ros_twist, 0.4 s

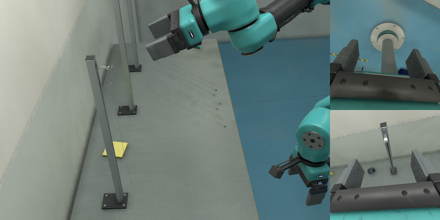R 854 -30 568, 91 -16 -39, -18 -98 -1, 94. L 512 138 181, 0 0 -100, 0 -100 0, 94. Camera 930 704 942, -9 -78 -62, -98 16 -6

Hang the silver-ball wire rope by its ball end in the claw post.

finished: true
